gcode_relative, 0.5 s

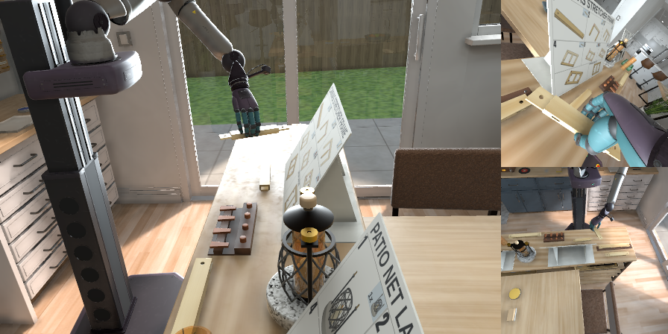R 497 49 114, 3 0 -100, 25 -97 1, 30, tips 15 24 124, 21 69 126, 4 70 125, -12 70 122, -27 67 110. Base. Camera 518 -1178 552, -3 91 -42, 100 0 -7

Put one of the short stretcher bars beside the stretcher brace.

G91 G1 X-4.2 Y34.7 Z-72.5 A0.1 B-0.2 C-13.0 S15.6
